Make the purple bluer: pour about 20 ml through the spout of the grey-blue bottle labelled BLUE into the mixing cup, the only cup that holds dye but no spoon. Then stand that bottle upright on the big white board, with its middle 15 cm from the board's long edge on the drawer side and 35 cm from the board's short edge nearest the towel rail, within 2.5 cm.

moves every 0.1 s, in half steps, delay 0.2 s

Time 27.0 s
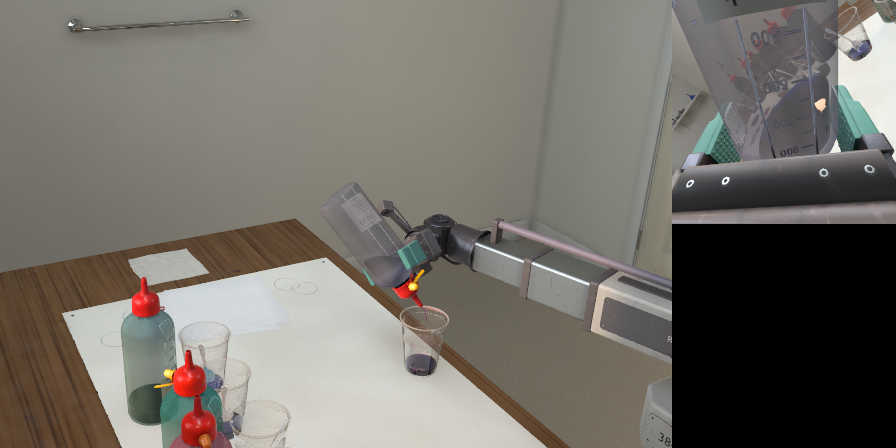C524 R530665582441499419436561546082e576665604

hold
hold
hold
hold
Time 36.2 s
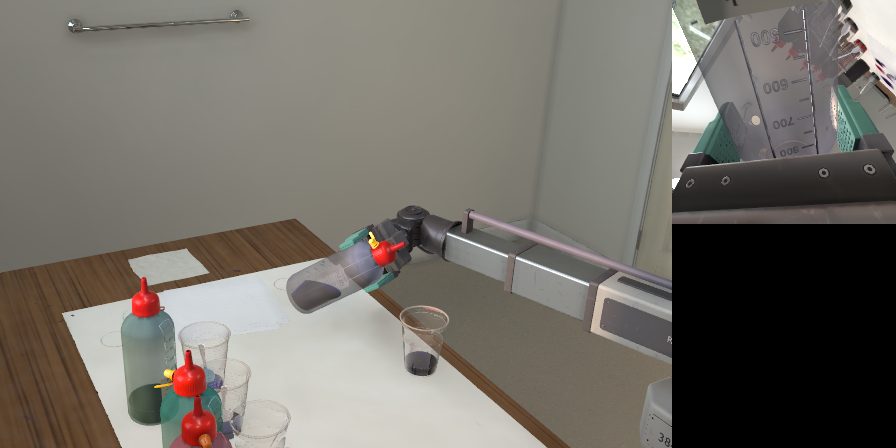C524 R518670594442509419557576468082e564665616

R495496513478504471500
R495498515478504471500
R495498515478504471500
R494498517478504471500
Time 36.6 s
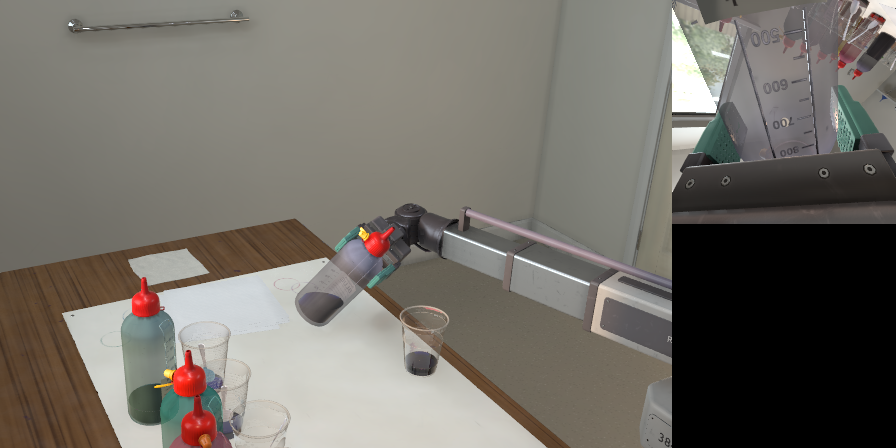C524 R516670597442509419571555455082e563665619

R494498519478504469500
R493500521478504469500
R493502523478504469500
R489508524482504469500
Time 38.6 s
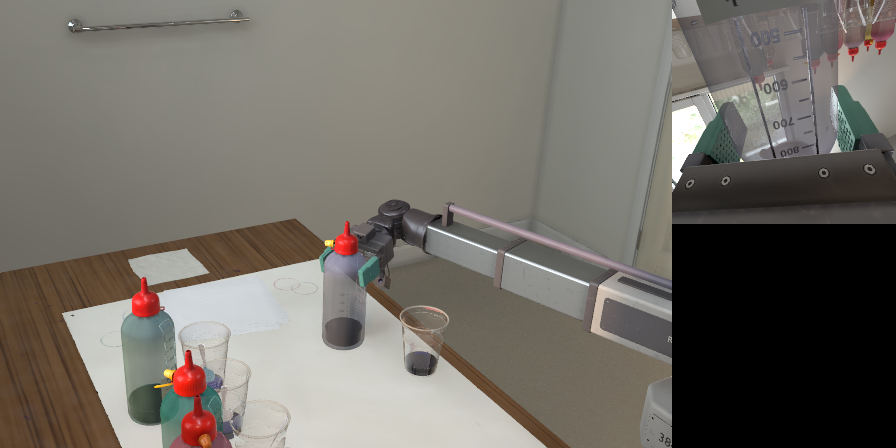C524 R510678602443525422581500441085e556665623

R503500503
R507500508
R513498517
R521496527498500500500
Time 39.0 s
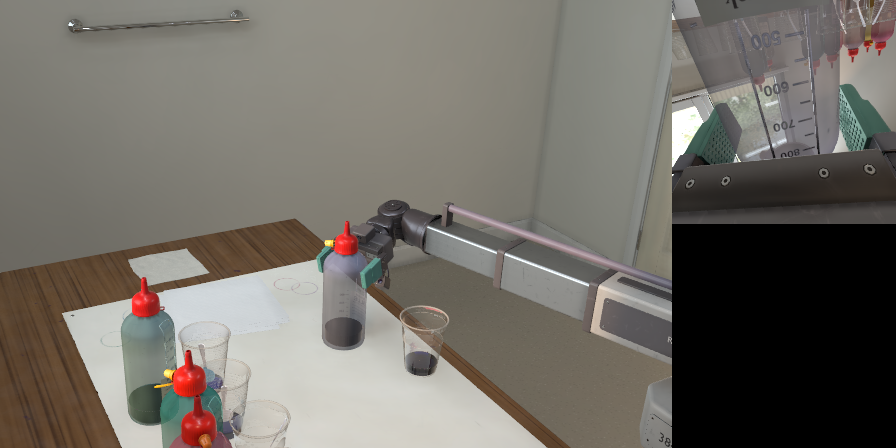C524 R510678602443525422581500441094e556665623

R526490539495500503500
R531484546493500505500
R533480546490500506500
R533476544490500508500
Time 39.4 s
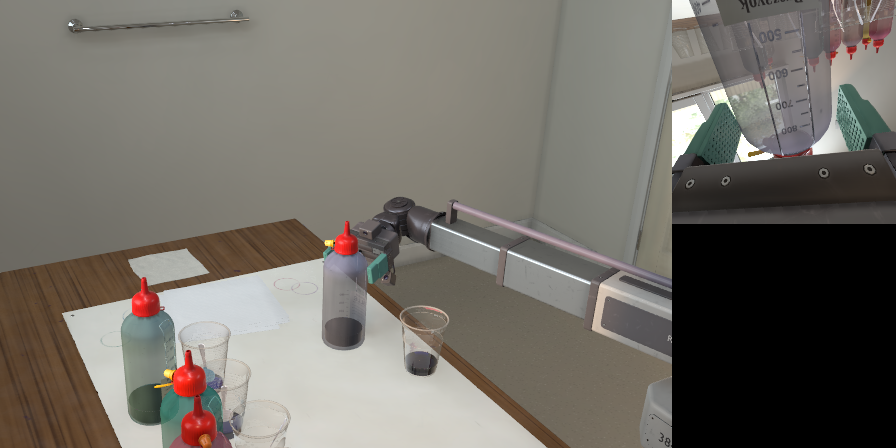C524 R514676608443523421581500441094e560665630

R527476537490500508500
R519480527492500507500
R510488512495500503500
R503494505498500502500
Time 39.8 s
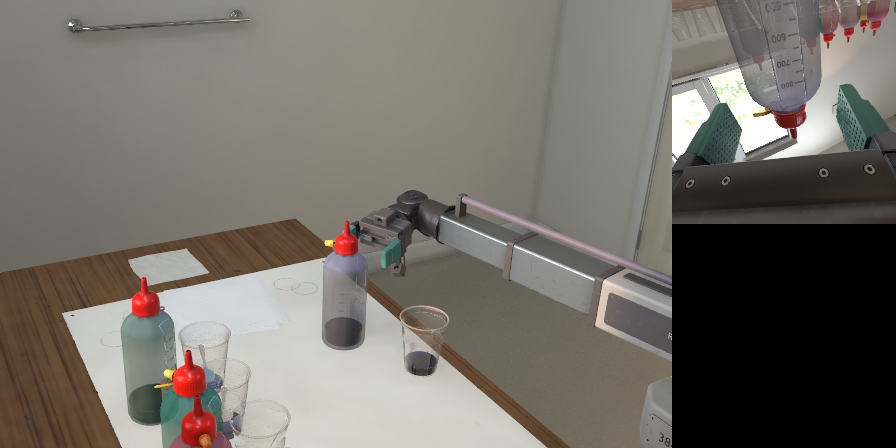C524 R521672617442514420581500441094e565665637

hold
R500500500
hold
hold
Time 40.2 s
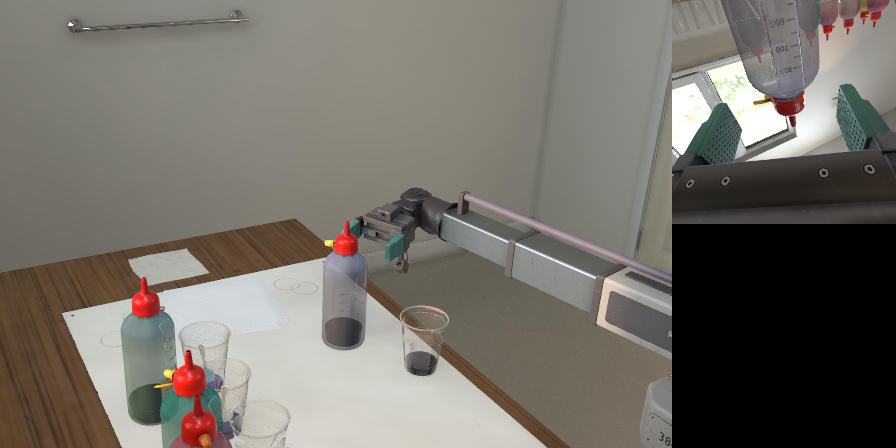C524 R521671618442512420581500441094e566665638

hold
hold
hold
hold
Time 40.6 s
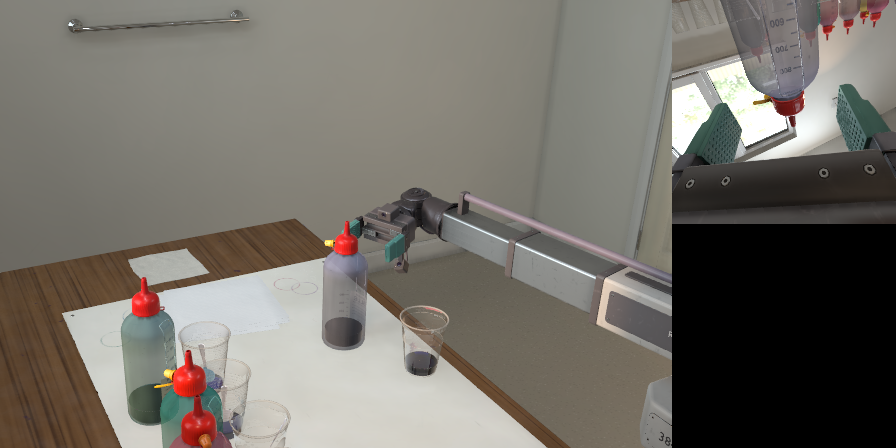C524 R521671618442512420581500441094e566665638

hold
hold
hold
hold
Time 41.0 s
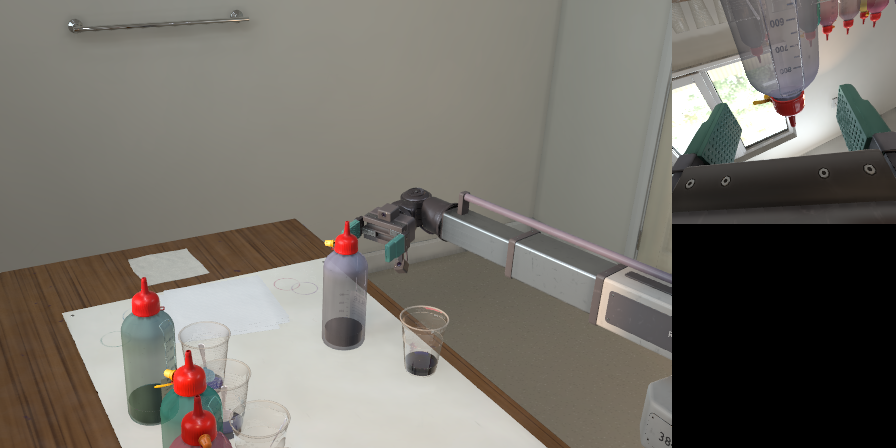C524 R521671618442512420581500441094e566665638

hold
hold
hold
hold
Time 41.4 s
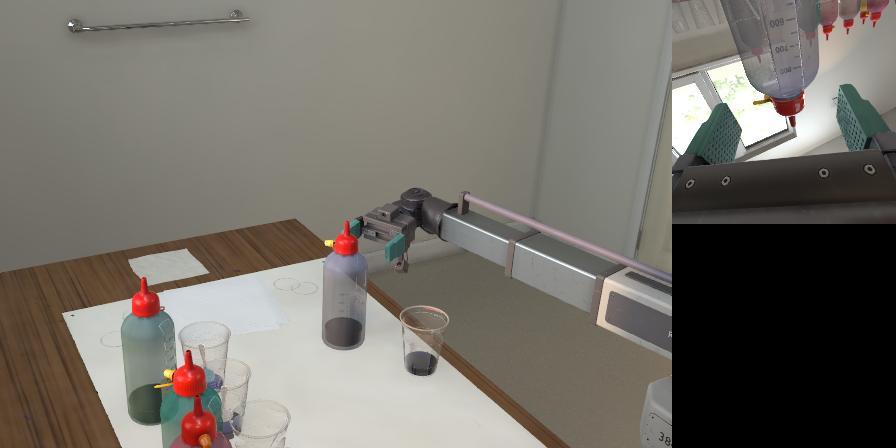C524 R521671618442512420581500441094e566665638

hold
hold
hold
hold
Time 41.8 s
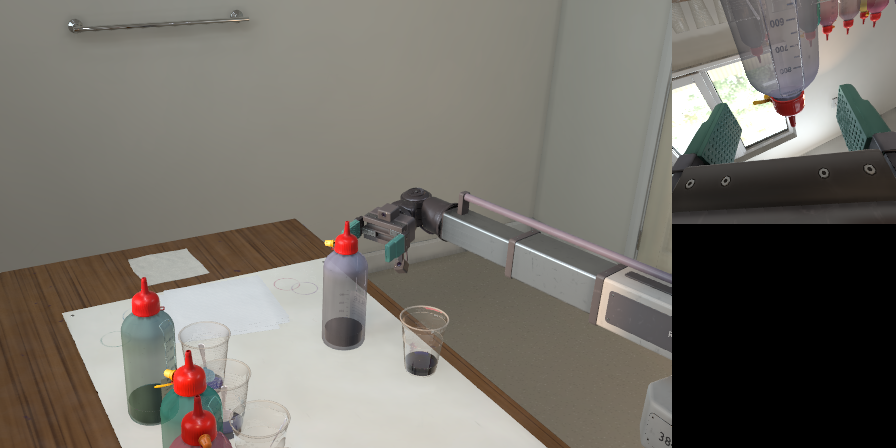C524 R521671618442512420581500441094e566665638

done
